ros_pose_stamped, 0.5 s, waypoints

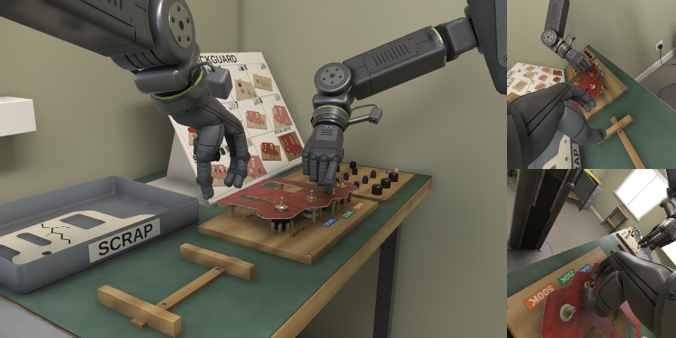R 447 -76 29, -4 6 -100, -60 79 7, 5, tips 14 26 90, 15 49 92, 5 38 53, -9 36 47, -18 35 42. L 383 178 108, 0 0 -100, -38 92 0, 40, tips 13 -13 104, 20 -66 105, 6 -65 105, -8 -34 56, -18 -33 50. Base. Camera -68 461 273, 78 -57 -26, -59 -81 1
right_pose: {position: {x: 0.4468, y: -0.0756, z: 0.0290}, orientation: {x: 0.320, y: -0.947, z: -0.033, w: 0.008}}
right_gripper: {position: 0.0050}
right_thumb: {thumb_x: 0.0143, thumb_y: 0.0260, thumb_z: 0.0900}
right_index: {index_x: 0.0152, index_y: 0.0493, index_z: 0.0921}
right_middle: {middle_x: 0.0053, middle_y: 0.0379, middle_z: 0.0525}
right_ring: {ring_x: -0.0085, ring_y: 0.0356, ring_z: 0.0466}
right_little: {little_x: -0.0183, little_y: 0.0349, little_z: 0.0424}
left_pose: {position: {x: 0.3831, y: 0.1777, z: 0.1082}, orientation: {x: 0.194, y: -0.981, z: 0.000, w: 0.002}}
left_gripper: {position: 0.0398}
left_thumb: {thumb_x: 0.0128, thumb_y: -0.0131, thumb_z: 0.1043}
left_index: {index_x: 0.0196, index_y: -0.0657, index_z: 0.1052}
left_middle: {middle_x: 0.0055, middle_y: -0.0653, middle_z: 0.1049}
left_ring: {ring_x: -0.0079, ring_y: -0.0338, ring_z: 0.0556}
left_little: {little_x: -0.0177, little_y: -0.0326, little_z: 0.0500}
base: {forward: 0.0000, left: 0.0000, turn_left: 0.000}

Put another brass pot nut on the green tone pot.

right_pose: {position: {x: 0.4474, y: -0.0759, z: 0.0293}, orientation: {x: 0.314, y: -0.949, z: -0.034, w: 0.007}}
right_gripper: {position: 0.0138}
right_thumb: {thumb_x: 0.0142, thumb_y: 0.0211, thumb_z: 0.0900}
right_index: {index_x: 0.0143, index_y: 0.0574, index_z: 0.0912}
right_middle: {middle_x: 0.0053, middle_y: 0.0369, middle_z: 0.0575}
right_ring: {ring_x: -0.0085, ring_y: 0.0346, ring_z: 0.0496}
right_little: {little_x: -0.0173, little_y: 0.0329, little_z: 0.0444}
left_pose: {position: {x: 0.3833, y: 0.1779, z: 0.1080}, orientation: {x: 0.194, y: -0.981, z: 0.000, w: 0.002}}
left_gripper: {position: 0.0394}
left_thumb: {thumb_x: 0.0130, thumb_y: -0.0128, thumb_z: 0.1043}
left_index: {index_x: 0.0196, index_y: -0.0651, index_z: 0.1052}
left_middle: {middle_x: 0.0050, middle_y: -0.0661, middle_z: 0.1049}
left_ring: {ring_x: -0.0087, ring_y: -0.0339, ring_z: 0.0558}
left_little: {little_x: -0.0175, little_y: -0.0326, little_z: 0.0501}
